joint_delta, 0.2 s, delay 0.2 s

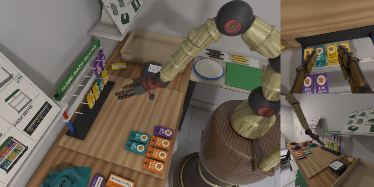R joints 5 7 48 100 0 -26 5, 688 -56 958, 76 -7 -65, 15 99 7, 59. Torso joints 256. Base. Camera 401 652 1832, 16 -63 -76, -96 -28 2

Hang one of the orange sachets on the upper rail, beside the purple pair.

R446476475564511697536500 B500500500
